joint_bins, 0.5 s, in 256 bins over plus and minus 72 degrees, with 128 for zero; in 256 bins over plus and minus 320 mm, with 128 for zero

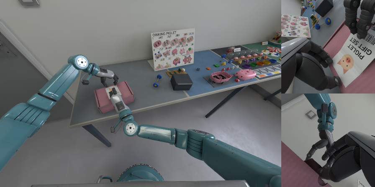R joints 44 4 -81 86 -73 -53 97, 521 148 863, 83 37 -42, 35 24 90, 20, tips 15 27 125, 21 62 126, 4 62 126. L joints 64 31 -40 76 71 -73 -44, 623 187 851, 13 5 -99, -40 92 -1, 35, tips 17 -22 124, 22 -72 125, 4 -72 126. Torso joints 234. Base. Camera 175 -2 1284, 65 -1 -76, -2 -100 0

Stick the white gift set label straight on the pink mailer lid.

122 133 126 140 126 124 122 48 128 129 128 128 129 128 128 128 128 128 128 128 128 128 128 128 99 128 128 128 128 128 128 128 128 128 128 128 128 128
